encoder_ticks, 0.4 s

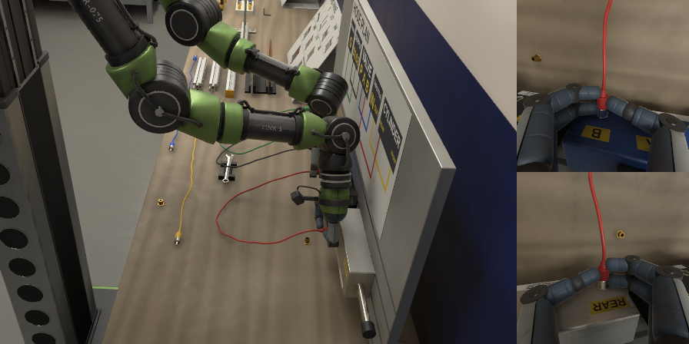R joints -10 20 60 -28 -83 -81, 581 -160 78, 0 21 -98, -9 98 20, 6, tips 0 -11 128, 12 11 130, -12 12 130. L joints -21 27 51 -27 -86 -68, 581 56 78, 0 -21 -98, 6 98 -21, 6, tips 0 12 127, 12 -11 130, -12 -12 130. Torso joints 823. Base. Camera 402 -996 826, 3 81 -58, 100 0 5
1937,2281,2731,1724,1106,1132,6,0,-11,128,12,11,130,-12,12,130,1812,2350,2623,1741,1075,1271,6,0,12,127,12,-11,130,-12,-12,130,823,0,0,2048

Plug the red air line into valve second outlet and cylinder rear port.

1938,2284,2729,1724,1106,1129,9,0,-15,128,12,15,130,-12,15,130,1812,2353,2621,1742,1073,1269,9,0,16,128,12,-15,130,-12,-15,129,823,-1,0,2048
